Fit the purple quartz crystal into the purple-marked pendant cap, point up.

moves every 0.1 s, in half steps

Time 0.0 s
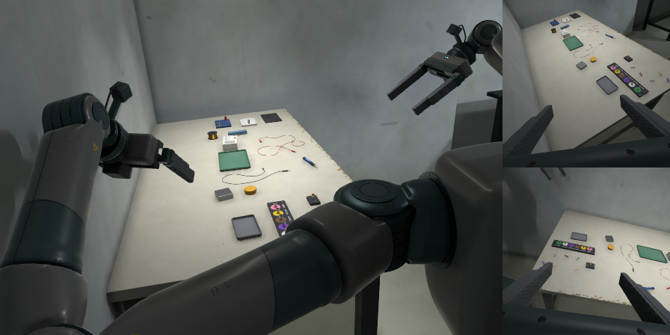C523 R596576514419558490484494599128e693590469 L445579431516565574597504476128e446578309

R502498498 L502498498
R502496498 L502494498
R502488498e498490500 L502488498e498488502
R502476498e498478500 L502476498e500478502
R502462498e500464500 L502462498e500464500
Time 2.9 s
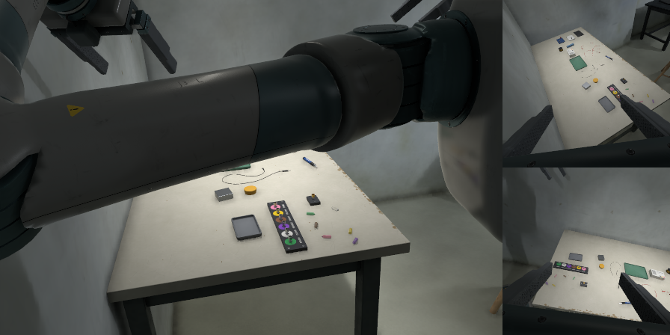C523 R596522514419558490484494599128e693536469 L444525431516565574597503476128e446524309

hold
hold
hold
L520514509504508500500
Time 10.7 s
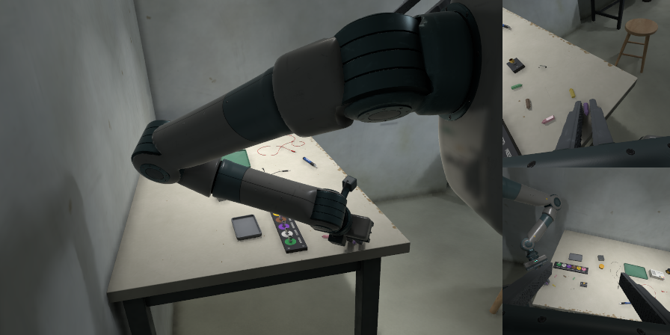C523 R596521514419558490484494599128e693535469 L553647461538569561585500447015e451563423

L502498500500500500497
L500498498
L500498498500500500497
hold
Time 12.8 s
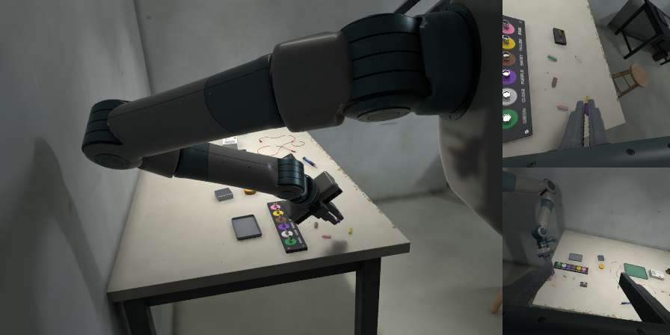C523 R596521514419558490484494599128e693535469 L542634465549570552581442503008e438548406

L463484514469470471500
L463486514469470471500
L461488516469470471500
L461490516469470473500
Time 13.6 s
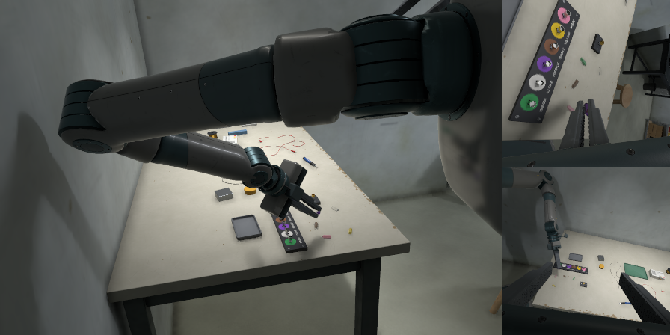C523 R596521514419558490484494599128e693535469 L529631471555571543550430551008e433538399

L461496516465470474500
L463498516467470476500
L463498516467472478500
L467500514469472481500e503468520
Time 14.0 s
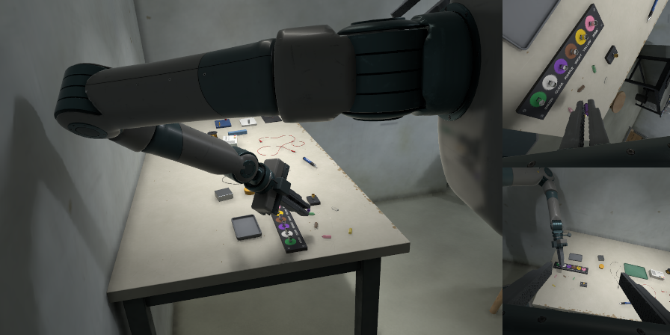C523 R596521514419558490484494599128e693535469 L524631473558571540533435568008e433532401

L467500514469472483500e502486508
L469502513469472483500e498510492
L469500513467472480500e497516486
L471502513467472480500
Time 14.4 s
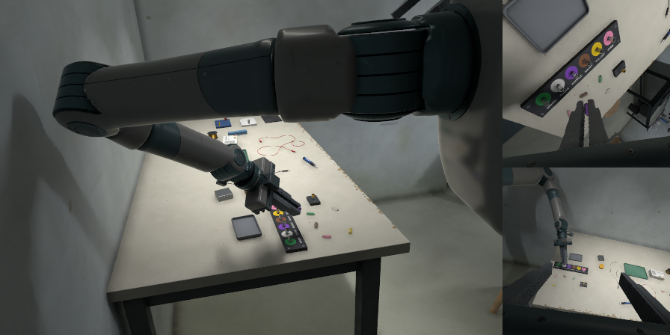C523 R596521514419558490484494599128e693535469 L518631476559572536516445582008e433531400

L473502513465470478500
L473504513463470480500
L473506511463468480500
L475506511463468482500
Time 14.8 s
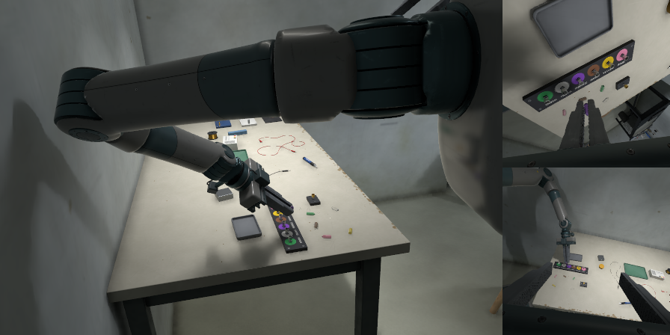C523 R596521514419558490484494599128e694535469 L513633478562572531494465593008e433533400

L478510509463468482500
L480510509463470482500
L484512507461470484500
L486512505463472486500
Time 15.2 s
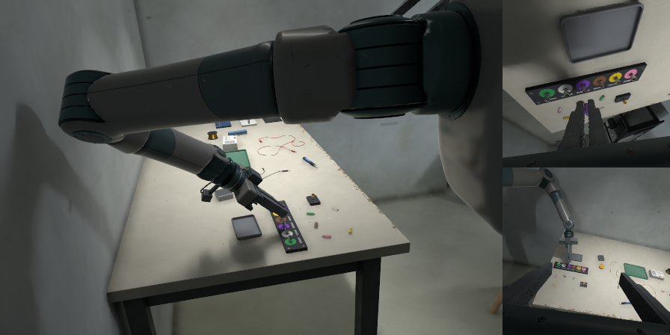C523 R596521514419558490484494599128e694535469 L509635480564572527475486596008e434535401

L490516504469476488500
L492516502476482491500
L496512502486488495500
hold
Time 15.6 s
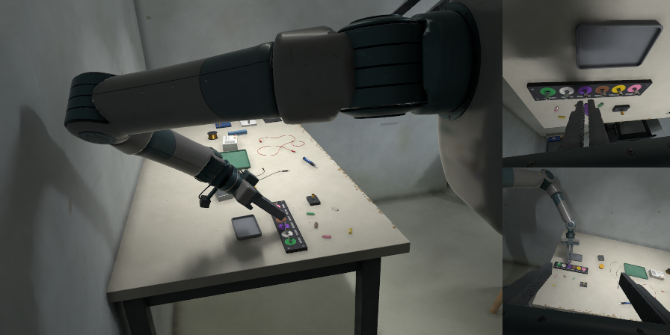C523 R596521514419558490484494599128e694535469 L508637481565572524466499594008e434536404

hold
hold
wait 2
L500502498
L500508498
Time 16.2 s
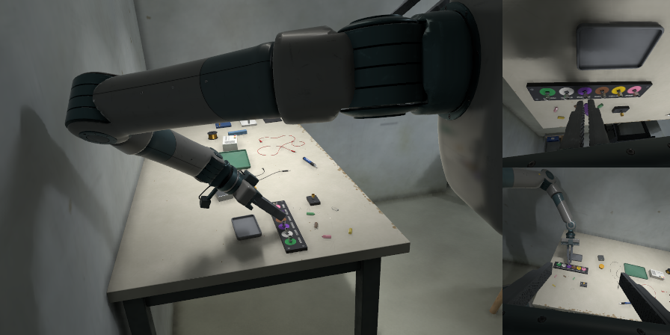C523 R596521514419558490484494599128e694535469 L508638481565572524465500594008e435536404

L500512498
L502512498
L502510498
L502508498
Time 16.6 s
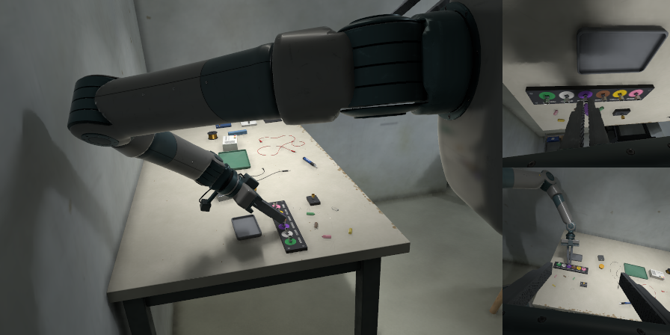C523 R596521514419558490484494599128e694535469 L508640481565572524465500594008e435537405

L502506498
L502504498e504502510
L502504498e504502510
Le504502510
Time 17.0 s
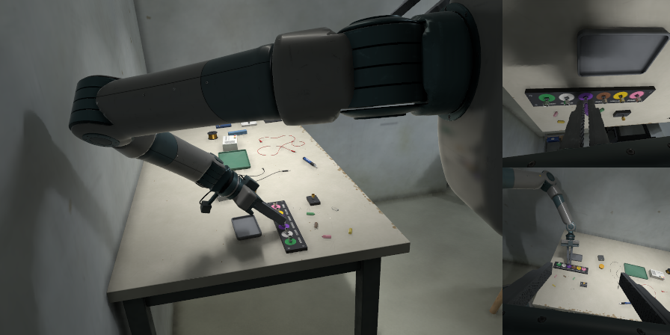C523 R596521514419558490484494599128e694535469 L508641481565572524465500594008e435537405

L500504498
L500504498
L502506498
L502504498
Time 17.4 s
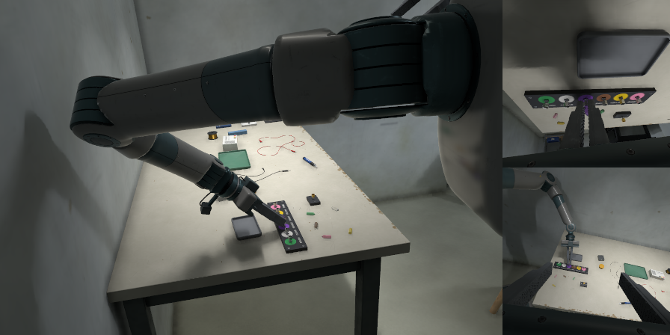C523 R596521514419558490484494599128e694535469 L508642481565572524465500594008e435538406

L502504498
L502504498
hold
hold
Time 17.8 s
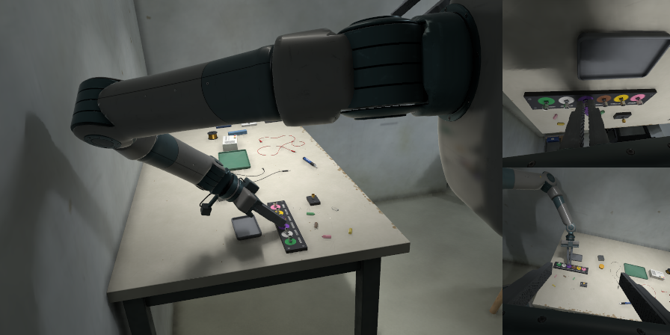C523 R596521514419558490484494599128e693535469 L508643481565572524465500594008e436538406

L502500498500500500500
hold
hold
hold
L502500498500500500508
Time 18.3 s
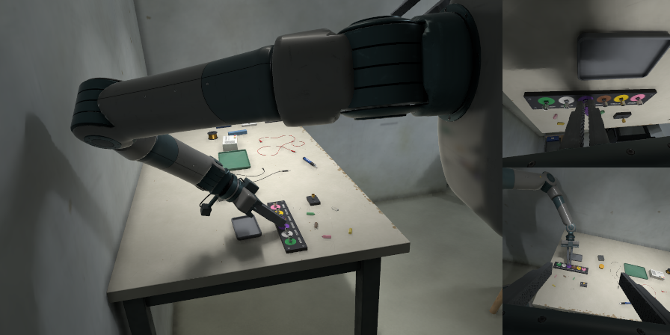C523 R596521514419558490484494599128e693535469 L508643481565572524465500594008e436539406

L502496498
L502488498
L500474496
L496456494
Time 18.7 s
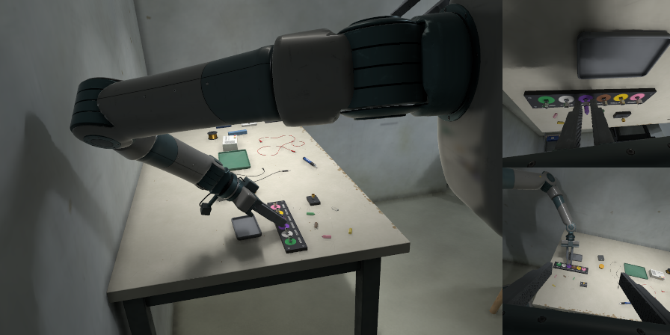C523 R596521514419558490484494599128e693535469 L508642481565572524465500594016e435538405

L490440494500500502540
L480424491500500502540e485460469
L471412487500500500525e484460459
L459408482
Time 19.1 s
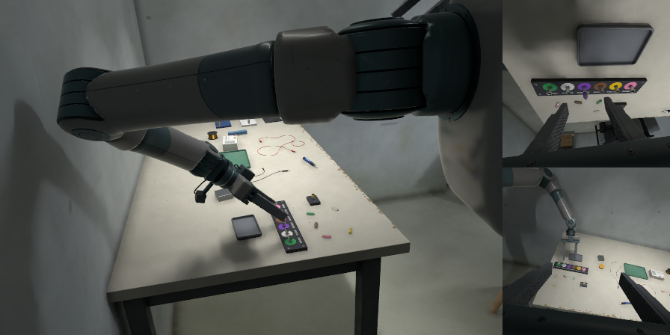C523 R596521514419558490484494599128e694535469 L506633480565572525465500594069e433532400

L451412478
L449424478
L455438480
L471460485
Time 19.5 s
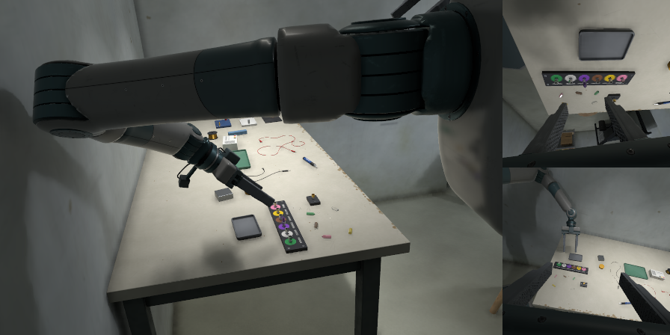C523 R596521514419558490484494599128e694535469 L497619477565572525465500593070e430528389

hold
hold
L500496498
hold
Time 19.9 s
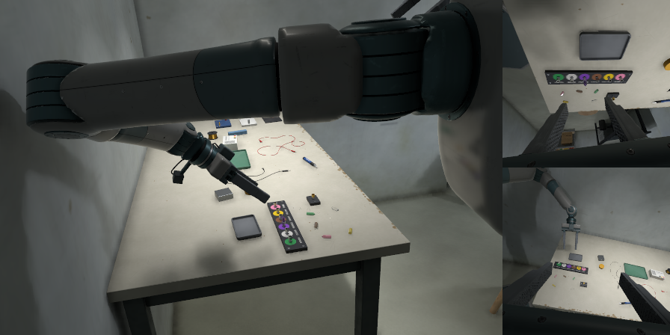C523 R596521514419558490484494599128e694535469 L495616476565572524465500594070e430528387

hold
hold
hold
hold
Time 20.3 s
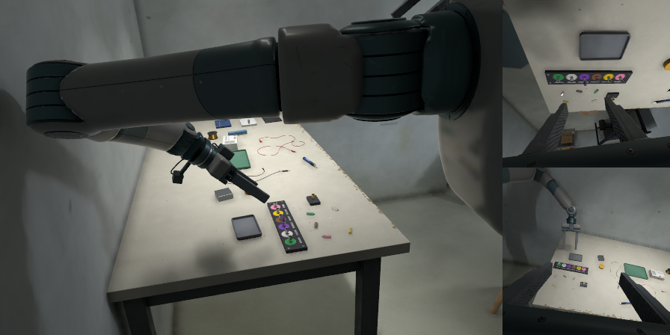C523 R596521514419558490484494599128e694535469 L495616476565572524465500594070e430528387

hold
hold
hold
hold
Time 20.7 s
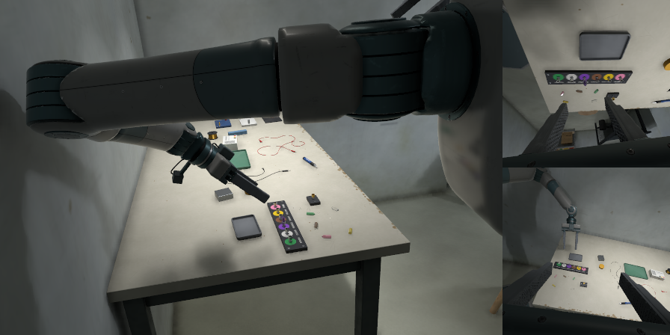C523 R596521514419558490484494599128e694535469 L495616476565572524465500594070e430528387

done
